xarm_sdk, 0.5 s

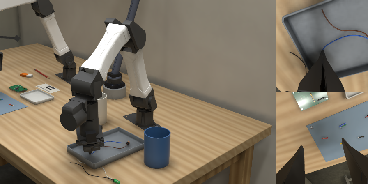R 396 -294 124, 6 7 -100, 1 100 7, 75. L 352 405 26, -5 -3 -100, -92 39 3, 0. Camera 921 1447 681, -55 -76 -36, -81 58 1
right.set_servo_cartesian([396.0, -294.0, 123.6, 175.8, 3.4, 179.3])
right.set_gripper_position(850)
left.set_servo_cartesian([352.0, 405.0, 25.5, 178.1, -2.8, -113.1])
left.set_gripper_position(0)

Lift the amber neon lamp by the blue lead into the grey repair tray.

right.set_servo_cartesian([396.0, -293.9, 123.6, 175.8, 3.4, 179.3])
left.set_servo_cartesian([351.8, 404.9, 24.9, 178.1, -2.9, -113.1])
left.set_gripper_position(227)
